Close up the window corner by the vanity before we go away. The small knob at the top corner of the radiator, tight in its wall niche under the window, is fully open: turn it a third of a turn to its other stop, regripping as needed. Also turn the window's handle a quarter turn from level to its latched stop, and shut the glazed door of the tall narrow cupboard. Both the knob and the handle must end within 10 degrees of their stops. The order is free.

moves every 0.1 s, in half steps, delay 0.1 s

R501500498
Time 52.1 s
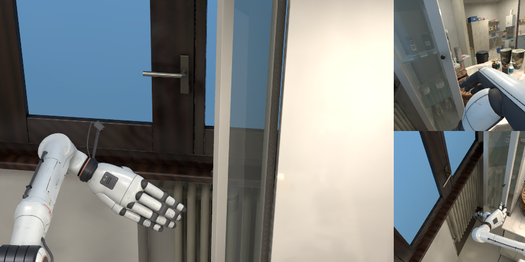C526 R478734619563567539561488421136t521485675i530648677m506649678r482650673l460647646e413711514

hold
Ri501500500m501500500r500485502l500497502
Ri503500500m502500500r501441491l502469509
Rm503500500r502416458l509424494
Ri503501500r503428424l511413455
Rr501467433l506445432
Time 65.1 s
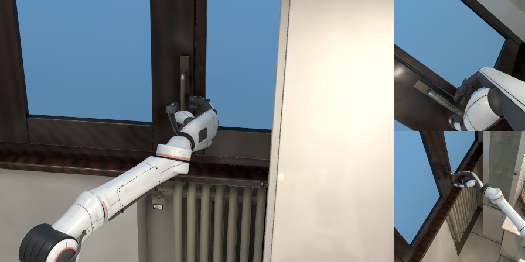C526 R494696684463500593593502537038t521536677i533596678m509595677r486558588l469556580e424712532

R494552439497514525500i500504500r500500503
R484570447497514532500r500500503l501500502
R477578460498514537500r500500503
R469588472498512537500
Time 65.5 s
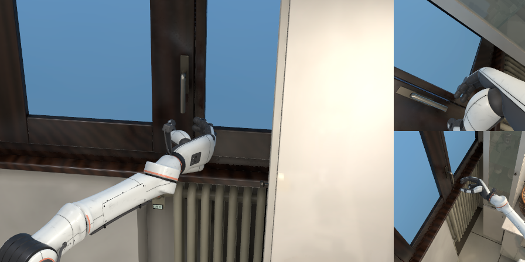C526 R494708672474495596594521526052t521530677i534603678m509603678r486557592l470556584e415710520

R465590480496510536500
R461598488496510536500r500500501
R459598493496510536500
R455604500496510536500
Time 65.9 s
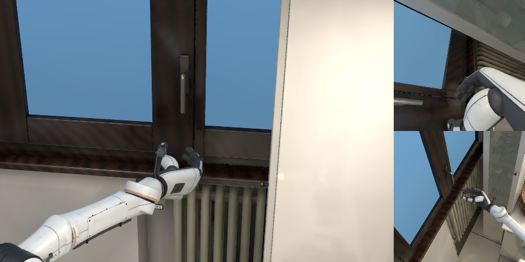C526 R485730667486491599585549516052t521530677i534603678m509603678r486557594l470556584e409711511

R455602505497510534500
R457606510494512530500
R458606513494512530500
R458606517495510529500
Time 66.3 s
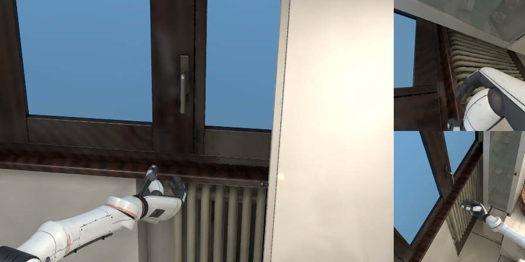C526 R477752669498492600572569507052t521530677i534603678m509603678r486557594l470556584e410711511

R460606523493512528500
R463600531494512526500
R465598534493514523500
R472588539493514519500
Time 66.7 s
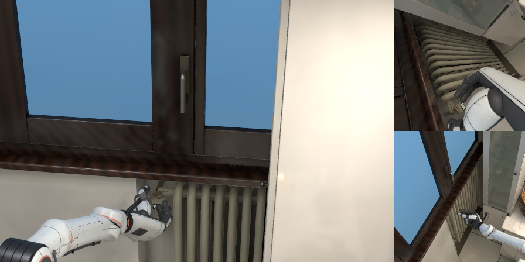C526 R469771674508496600559581498052t521530677i534603678m509603678r486557594l470556584e413710518

R479578543495512515500
R487560540498510513500
R494540530498508508500
R499516515
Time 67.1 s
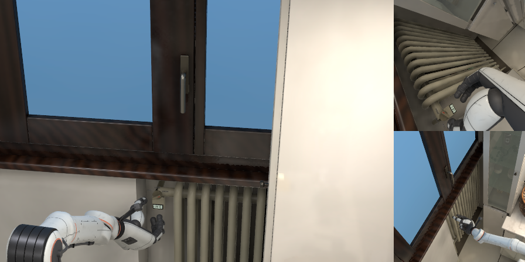C526 R466788684518500598549586490052t521530677i534603678m509603678r486557594l470556584e416712535

R501504503499500502500
hold
hold
hold
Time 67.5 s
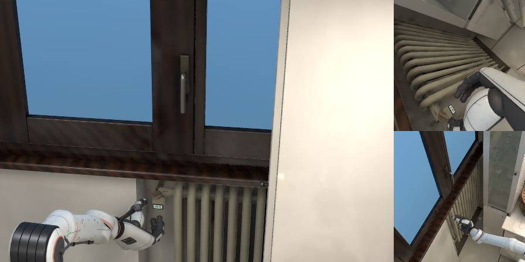C526 R466788685519501598549587490052t521530677i534603678m509603678r486557594l470556584e416712536

hold
hold
R502496496
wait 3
R502498510t500505500i500495500m499495500
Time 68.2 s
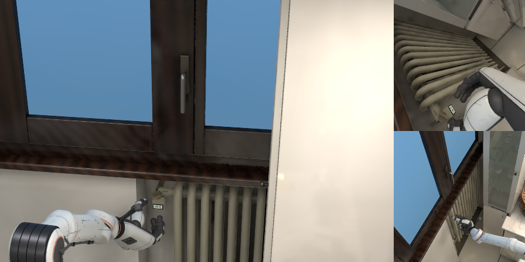C526 R466788685518501598549587490052t521530677i534603678m509603678r486557594l470556584e416712536

R505498522
R507500535t500505500m500495500
R508500542t500504500i500495500m500495500
R509498545t500504500m500495500
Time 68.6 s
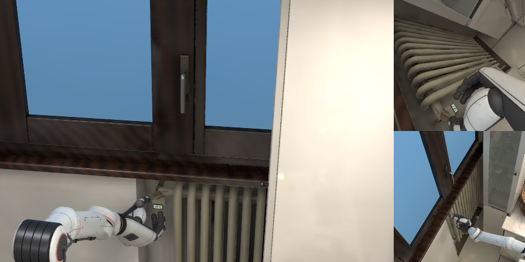C526 R467788690518501598549587490042t522535677i534598678m509598678r486557594l470556584e417713540

R508498542t500504500i500495500m500495500
R508498538t500504500i500495500m500495500
R506498532t500504500i500495500m500495500
R505498527t500504500i500495500m500495500
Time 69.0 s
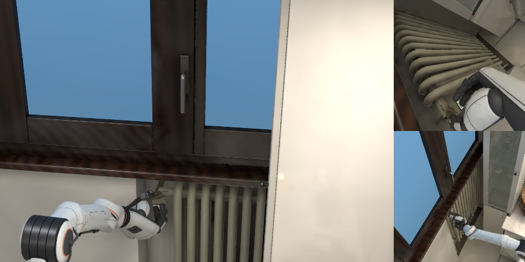C526 R469789700518501598549587490031t522539677i534592678m509592678r486557594l470556584e419716548

R504498520t500504500i500495500m500495500
R503498513t499504500i500495500m500495500
R504496506t499504500i500495500m500495500
R501498503t500505500i500495500m500495500
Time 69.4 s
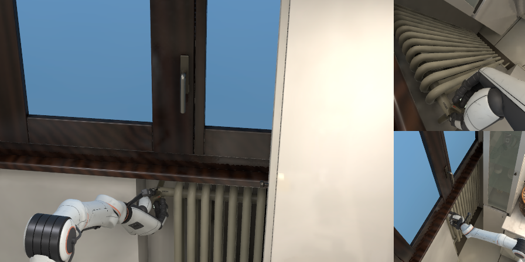C526 R470789705518501598549587490018t521545677i534585678m509585678r486557594l470556584e419718553

R502498501t500505500i500495500m500495500
R500496500499500497500t500505500i500495500m500499500
R501496498499500493500t500505500i500495500m500500499
R501496498500500487500t500505500i500495500
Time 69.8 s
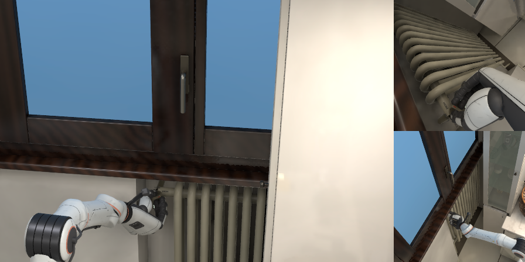C526 R470789705518502598550586489010t522550677i534580678m509583679r486557594l470556584e419718553

R501498498496500480500t500505500i500499500
R501498498494500471500t501509497i499495498m500494498r500500498l500500499
R501498498493500461500t501519493i497489495m499490496r500500496l500500496
R501498498492502449500t502523491i497486494m499489495r500500496l501500496
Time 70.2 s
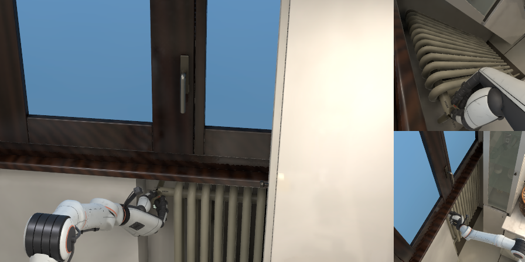C526 R470788705518502598568572487005t522553677i534580679m509578676r486557592l470556583e418719556

R501498498491502442500t501519493i497487495m500494497r500500496l501501496
R501500498490500439500t503521492m500494497r500500496l501501496
R501500498490500439500t503524491i497486495m500492497r500500496
R501500498491502437500t503525490m499492496r500501496l500501497
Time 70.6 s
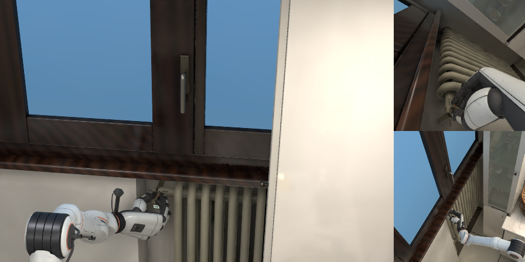C526 R470788705518502598590540483004t521553676i534579678m509578676r486557587l470557578e417721560

R502500496490502439500i497485494r500501496l500501497
R502500496490502439500r500501496l500501497
R502500496490502439500r499501496l500501497
R502500496490500439500
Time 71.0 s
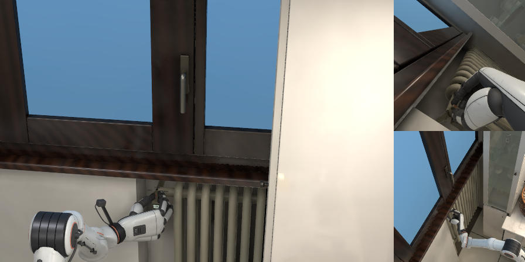C526 R470788705518502598598488482003t521553676i534578678m508578676r486558582l469558574e418727570

R504500497491500437500
R504500497491500437500m500491496r500502499l500501499
R504500497490502439500
R504500497490502439500
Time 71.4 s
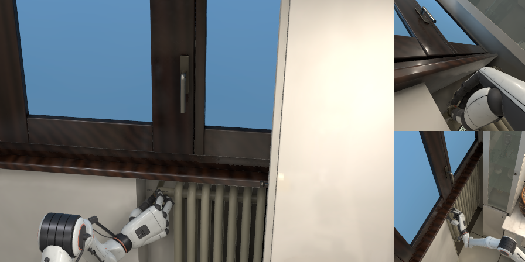C526 R470788705518502598582444486003t521553676i534577678m509578676r486560580l469559573e422733576

R504500497492500440500i497487495r499502499
R504500497491500442500
R504500497493500447500
R504500497493500456500
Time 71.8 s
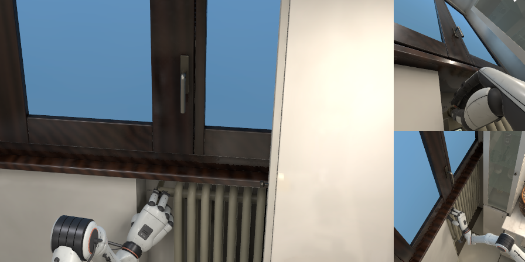C526 R470788705518501598551415491003t521553676i534577678m509578676r485561579l469560572e428738580

R504500497494500463500
R504500497495500475500
R502498496496500485500
R502498496499502493500i496484494
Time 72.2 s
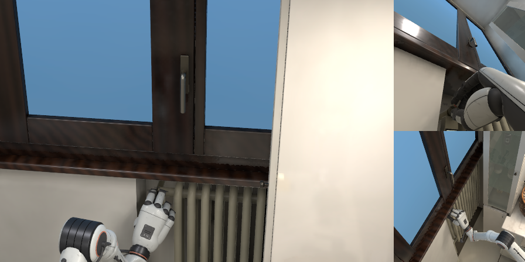C526 R470788705518501598534406494003t523553676i535579678m509576676r485561579l469560572e432739581

hold
hold
R501498498500500504500t501519493i497488495m499496497
R502498496501500512500t500507498i499496499m500499499
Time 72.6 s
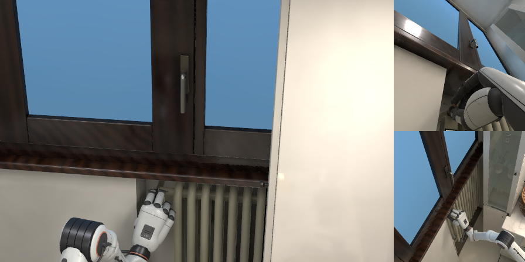C526 R470788705519500598533406494003t523553676i534579678m509576676r485561579l469560572e432740581

R502498496504500515500t500499500i500501500m500501500
R502498492504502515500t500499500i500502500
R497498483t500498500i500502500m500501500
R494498472499500502500t500498500i500503500m500502500
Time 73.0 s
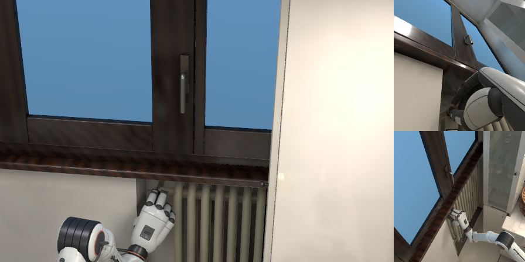C526 R470788704519500598543410492007t523550677i534581678m509578676r485561579l469560572e430739581

R493498456t500495500i500507500m500506500r500499502l500499502
R489498441t499490500i500512500m500513501l500500504
R487498427t499485500i500515500m500517502r500497508l501498505
R484498419t499483500i500517500m500519502r500498505l502497508
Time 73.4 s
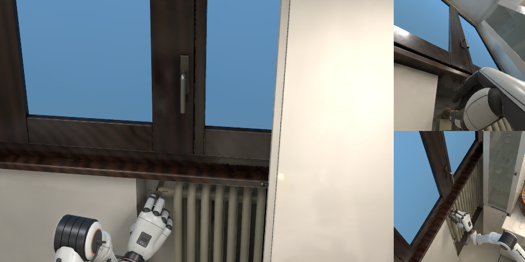C526 R468788694519501598543410493024t523543677i534590678m509587676r485560582l468559575e429735576

R484498419502500501500t499487500i500513500m500515501r501496506
R484498428r501498505l500500504
R487498440l500500503
R492498454r500500503
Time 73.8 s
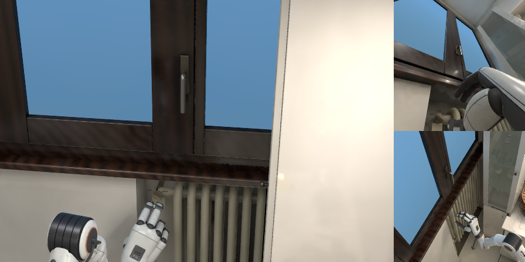C526 R464788676519501598543410493056t521528677i534605678m509605678r487556590l469557582e428727568

R495498469r499500502
R495498482r499501502l501499501
R497498492r500501502
hold
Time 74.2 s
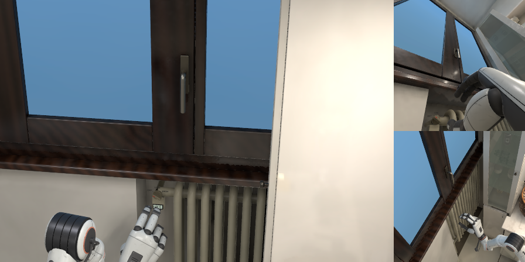C526 R463788671519501598543410492056t521528677i534606678m509605678r486556593l470556584e428726566

R501498498
hold
hold
hold
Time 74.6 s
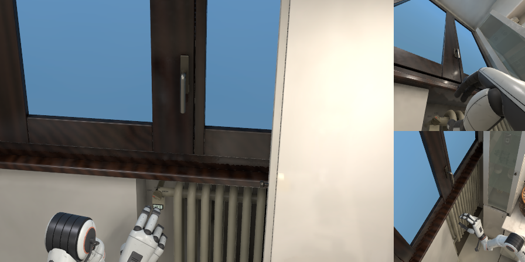C526 R464788671519501598543410492056t521528677i534606678m509605678r486557593l470555585e428726566

hold
hold
hold
hold
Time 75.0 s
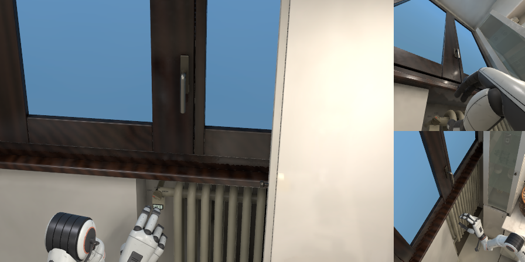C526 R464788671519501598543410492056t521528677i534606678m509605678r486557593l470555585e428726566

done
